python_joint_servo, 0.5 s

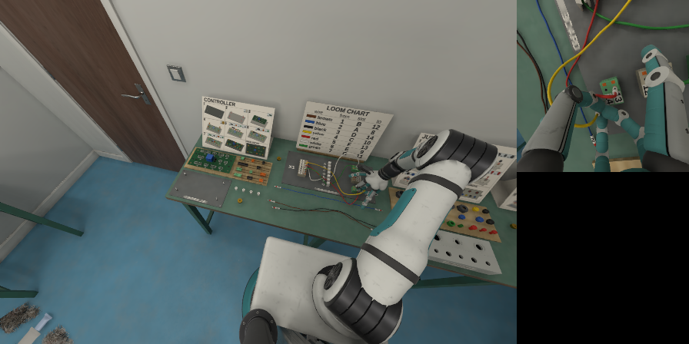R joints 25 59 84 14 48 38, 584 -197 898, -8 23 -97, 28 -93 -24, 1, tips 0 -8 133, 89 -29 145, 4 4 130, -8 8 134, -95 -31 143. Torso joints 827. Base. Camera 11 203 1761, 53 14 -83, 25 -97 0
arm.servo_j([0.438, 1.032, 1.460, 0.237, 0.831, 0.659])
arm.gripper.move(0.001)
arm.move_thumb(0.000, -0.008, 0.133)
arm.move_index(0.089, -0.029, 0.145)
arm.move_middle(0.004, 0.004, 0.130)
arm.move_ring(-0.008, 0.008, 0.134)
arm.move_little(-0.095, -0.031, 0.143)
torso.move(0.827)
base.move(0.000, 0.000, 0.000)

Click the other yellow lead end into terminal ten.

arm.servo_j([0.438, 1.036, 1.452, 0.242, 0.832, 0.653])
arm.gripper.move(0.000)
arm.move_thumb(0.000, 0.001, 0.126)
arm.move_middle(0.000, 0.001, 0.127)
arm.move_ring(-0.001, 0.000, 0.126)
arm.move_little(-0.100, -0.033, 0.139)
